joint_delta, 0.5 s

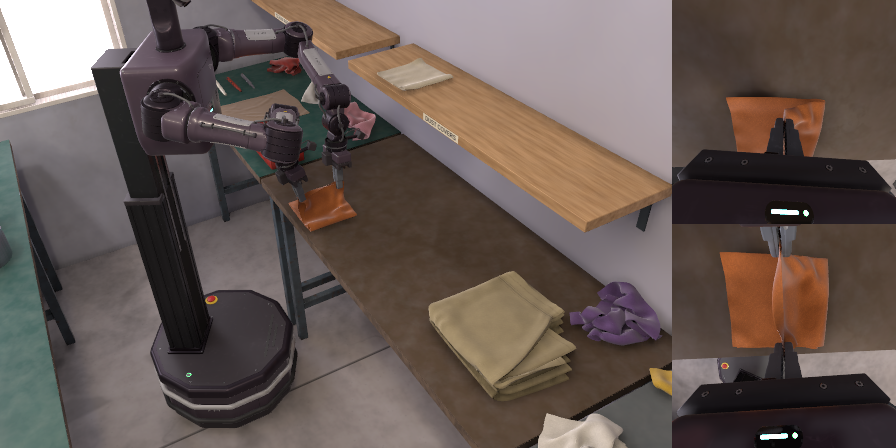R joints 80 11 -107 110 -75 -28 153, 354 11 77, 20 3 -98, 55 -83 9, 2. L joints 83 29 -105 93 -66 -4 2, 466 78 77, -1 -12 -99, 48 -87 10, 2. Torso joints 766. Base. Camera 621 -1615 1176, -8 80 -59, 100 5 -7

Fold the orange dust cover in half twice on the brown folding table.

R500499500500499501500503 L500501500500501500500498 B500501501
